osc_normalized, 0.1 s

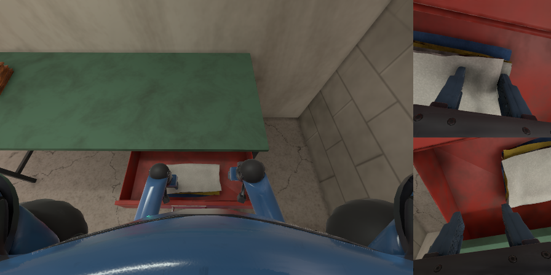R 313 -136 871, 23 2 -97, 0 100 2, 59. L 301 183 731, 0 0 -100, 0 100 0, 52. Base. Head 0 60. Camera 97 0 1586, 50 0 -87, 0 -100 0

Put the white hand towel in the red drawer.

[-0.007, -0.006, 0.003, 0.000, 0.000, 0.000, -0.26, 0.003, -0.004, -0.018, 0.000, 0.000, 0.000, -0.10, 0.000, 0.000, 0.000, 0.000, 0.000]
